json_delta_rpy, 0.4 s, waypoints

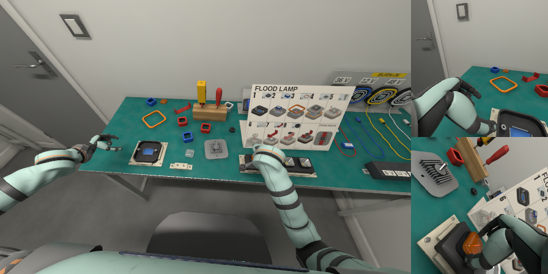R 409 -192 61, 1 -25 -97, 100 0 1, 23, tips 12 14 104, 13 61 105, 5 38 53. L 410 403 119, 42 -55 -72, -79 -61 0, 33, tips 13 -8 104, 13 -71 105, 5 -36 63. Base. Camera 115 7 597, 59 5 -80, 7 -100 -1

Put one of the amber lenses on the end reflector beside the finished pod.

{"right": {"position": {"x": 0.0, "y": 0.0, "z": 1.6}, "grip": 0.33, "thumb": {"thumb_x": -0.2, "thumb_y": -2.9, "thumb_z": 0.1}, "index": {"index_x": -0.3, "index_y": 3.1, "index_z": 0.4}, "middle": {"middle_x": 0.0, "middle_y": 0.0, "middle_z": -0.1}}, "left": {"position": {"x": 0.0, "y": 0.2, "z": -0.4}, "grip": 0.42, "thumb": {"thumb_x": 0.0, "thumb_y": 0.1, "thumb_z": 0.0}, "index": {"index_x": 0.0, "index_y": -0.2, "index_z": 0.0}, "middle": {"middle_x": 0.0, "middle_y": 0.0, "middle_z": 0.4}}}
